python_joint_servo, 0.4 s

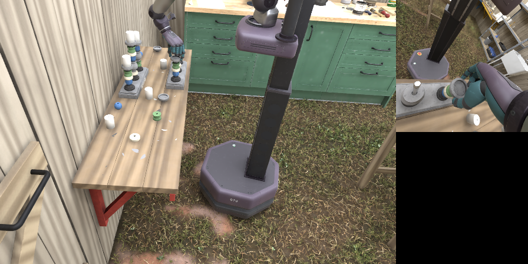R joints -25 69 -35 83 -137 -81 -9, 457 33 974, 0 0 -100, -95 31 0, 37, tips 15 9 124, 15 79 126, 7 43 74, -10 40 66, -22 40 59. Torso joints 890. Base. Camera 32 1362 1625, 16 -75 -64, -97 -25 6
arm.servo_j([-0.428, 1.201, -0.618, 1.455, -2.391, -1.416, -0.157])
arm.gripper.move(0.037)
arm.move_thumb(0.015, 0.009, 0.124)
arm.move_index(0.015, 0.079, 0.126)
arm.move_middle(0.007, 0.043, 0.074)
arm.move_ring(-0.010, 0.040, 0.066)
arm.move_little(-0.022, 0.040, 0.059)
torso.move(0.890)
base.move(0.000, 0.000, 0.000)

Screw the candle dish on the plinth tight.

arm.servo_j([-0.393, 1.196, -0.617, 1.474, -2.303, -1.413, -0.061])
arm.gripper.move(0.019)
arm.move_thumb(0.016, 0.029, 0.122)
arm.move_index(0.016, 0.062, 0.123)
arm.move_middle(0.007, 0.043, 0.070)
arm.move_ring(-0.010, 0.040, 0.063)
arm.move_little(-0.020, 0.040, 0.056)
